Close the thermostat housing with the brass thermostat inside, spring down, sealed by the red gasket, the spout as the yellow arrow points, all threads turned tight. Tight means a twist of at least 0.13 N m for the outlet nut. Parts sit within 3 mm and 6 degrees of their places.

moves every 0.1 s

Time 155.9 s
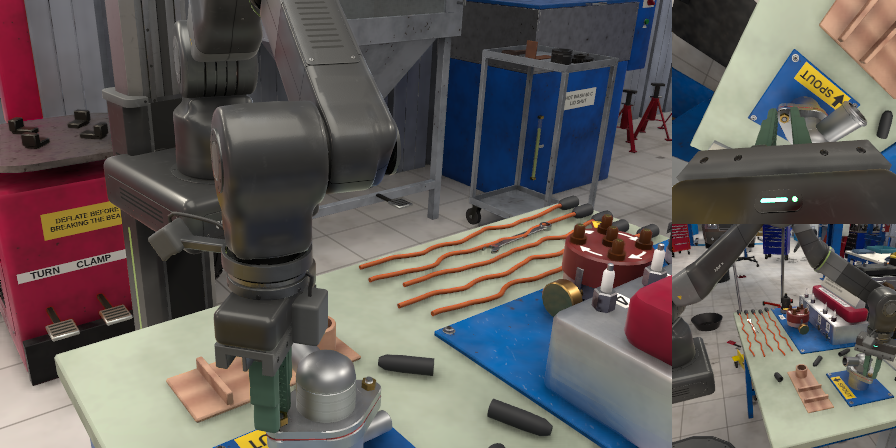C523 R486595368500600500524500597017e480480441

R500499501499482500500
R500499501499482500500
R500499500500482500500
R500499500500482500500
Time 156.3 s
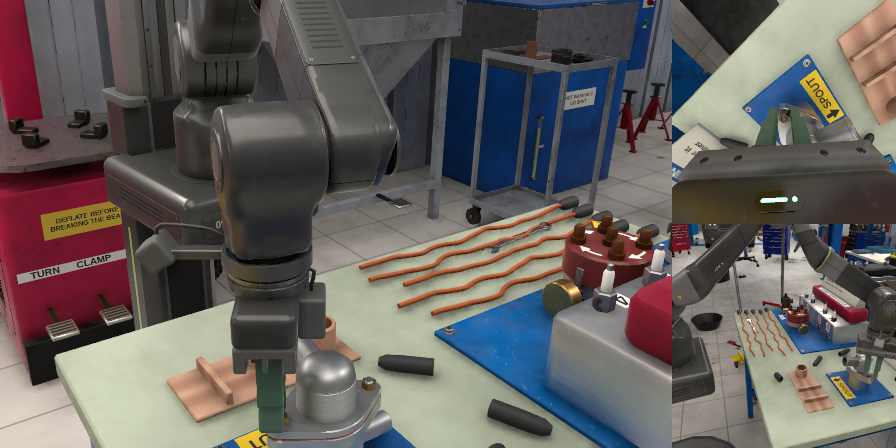C523 R486596368500600500497500600017e480480441

R500499500500482500500
R500499501500482500500
R500499501500482500500
R500499500500479500500
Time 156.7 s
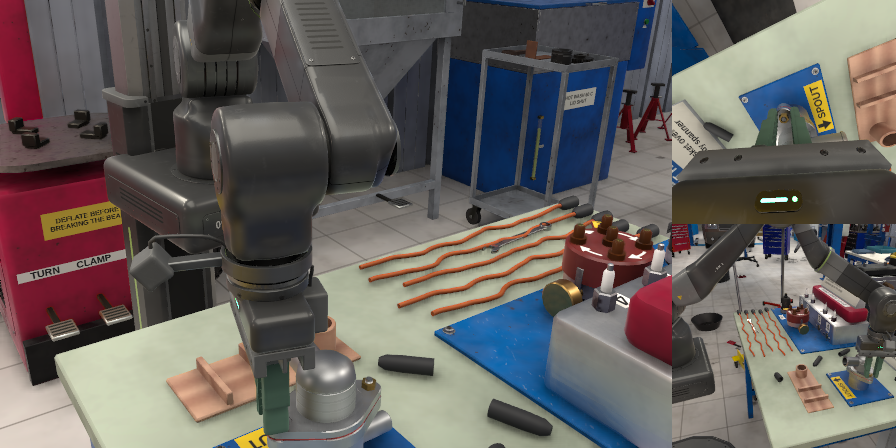C523 R486595368500600500469500595017e480480441

R501499499500466500500
R502499499500453500500
R502499499500447500500
R503499499500445500500
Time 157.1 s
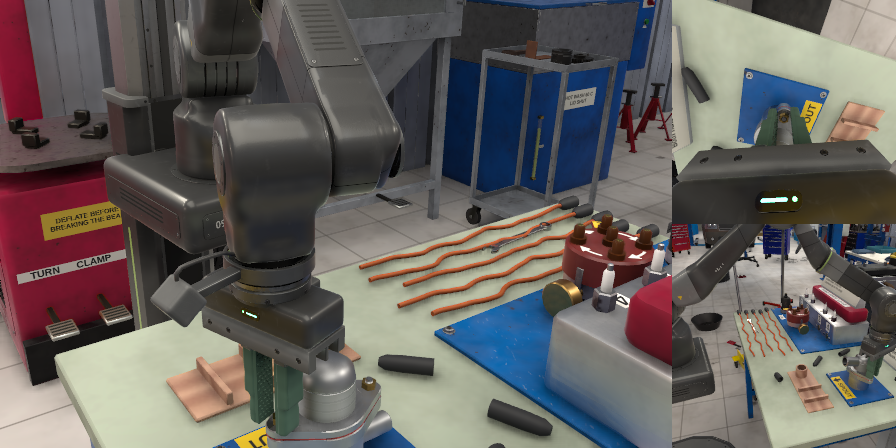C523 R486595367500600500414500552017e480481440

R503499500500445500500
R503499501500449500483
R502499501500468500500
hold
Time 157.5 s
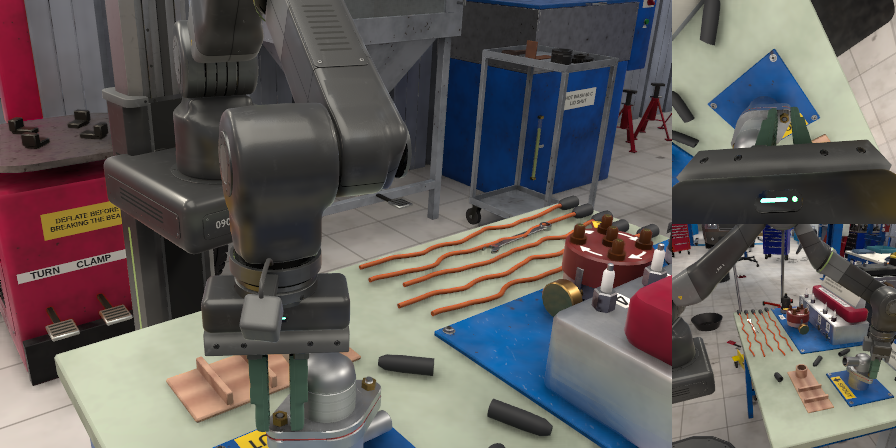C523 R488595366500600500400500494017e481481440

hold
hold
R500499502
R500499502500503500500
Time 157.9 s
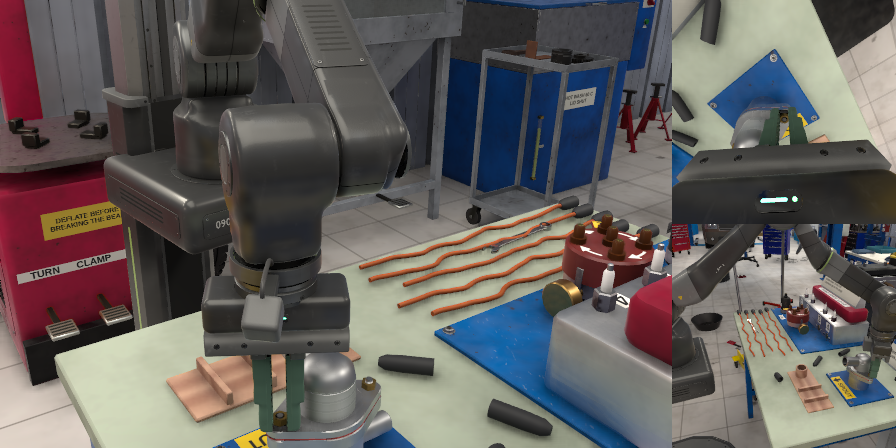C523 R487595366500600500400500495011e481481440

R499500502500523500500
R497500502500544500500
R497500503500553500500
R497500503499555500500
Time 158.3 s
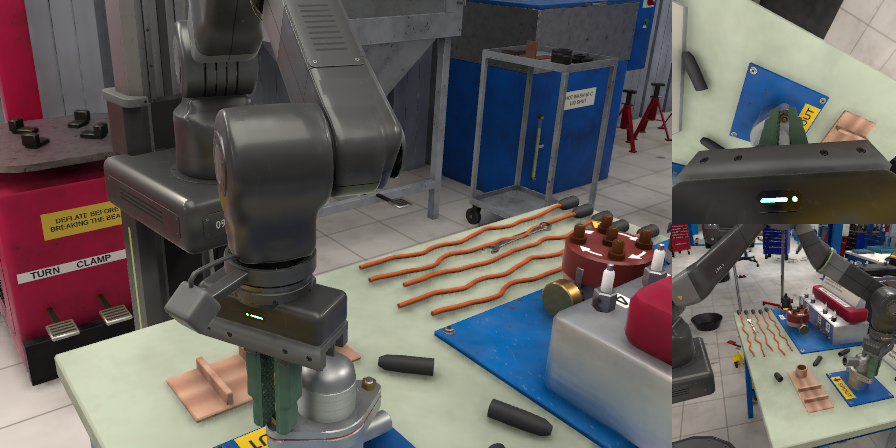C523 R486595367500600500417500556011e481481440

R498500504499555500500
R498500504500555500500
R499500505500555500500
R500500505500555500500
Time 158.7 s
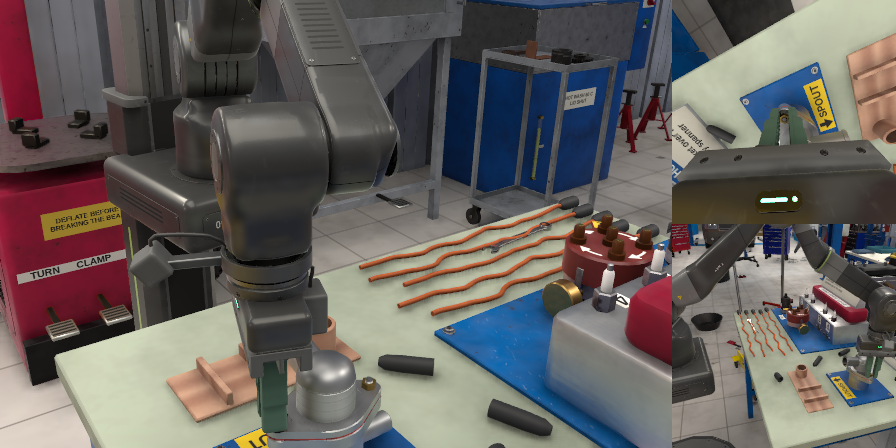C523 R486595368500600500487500599011e480480441

R500500505500555500500
R501500504500551500510
R501500503500532500505
hold
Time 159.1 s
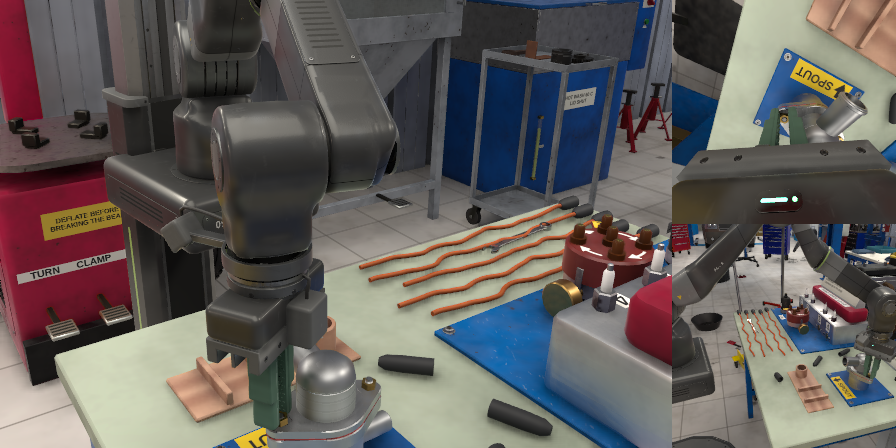C523 R486596369500600500544500590011e480479441

hold
hold
R500498501
R500498501500496500500
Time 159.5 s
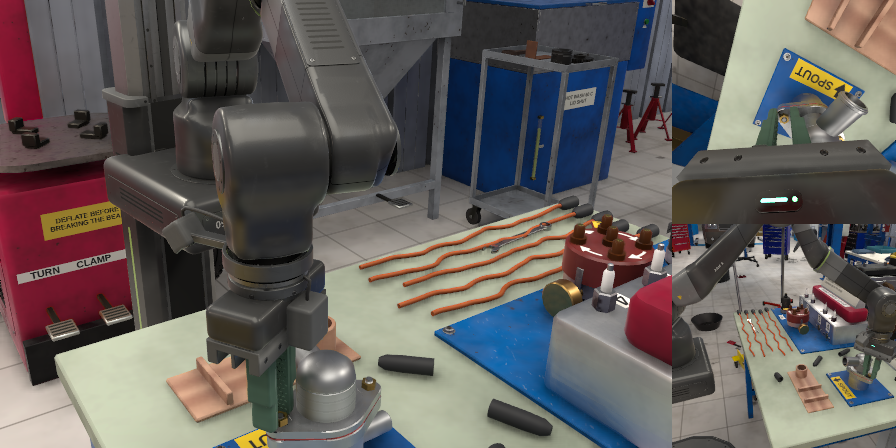C523 R486596369500600500544500590016e480479441

R500498500500477500500
R499499499500456500500
R499499498500447500500
R500499498500445500500
